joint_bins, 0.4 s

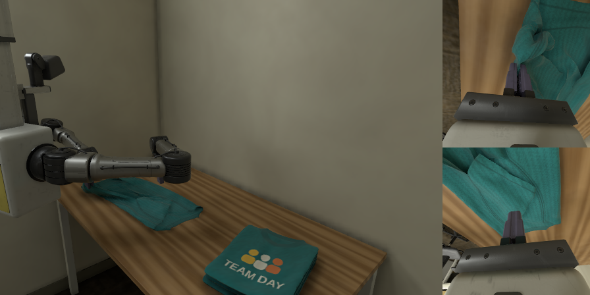R joints 88 64 -90 115 88 -88 -4, 462 -323 132, 0 0 -100, 82 -57 0, 0. L joints 89 14 -104 121 76 -97 3, 372 33 72, 18 27 -95, 95 -28 10, 4. Torso joints 215. Base. Camera -608 -1085 690, 88 38 -29, 40 -92 3

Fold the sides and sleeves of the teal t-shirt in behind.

129 128 128 128 129 127 128 2 131 113 128 118 130 131 117 13 126 128 128 143
